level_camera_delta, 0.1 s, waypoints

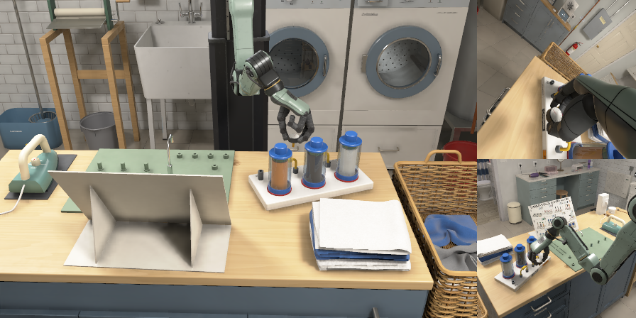R 168 741 1395, -5 99 -13, 97 1 -25, 30, tips 19 31 148, 32 80 150, 8 80 149, -13 52 68. Camera 1725, -1 51 86, 100 2 0

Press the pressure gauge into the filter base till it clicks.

R556494499500499499486t502515497i498492498m500494498r500500500
